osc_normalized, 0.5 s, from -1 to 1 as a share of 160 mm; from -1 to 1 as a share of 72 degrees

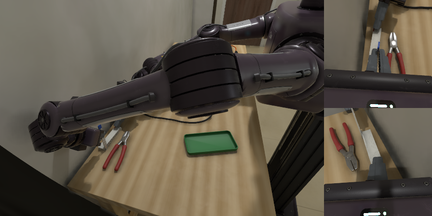R 614 275 828, 18 80 -58, 98 -21 1, 0. L 591 386 888, 12 -68 -73, -99 -11 -6, 4. Base. Camera 208 664 1312, 35 -70 -62, -91 -41 -6

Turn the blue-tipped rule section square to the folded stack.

[0.000, 0.000, 0.000, 0.000, 0.000, 0.000, 1.00, -0.001, 0.014, -0.001, 0.000, 0.000, 0.000, 0.90, 0.000, 0.000, 0.000]
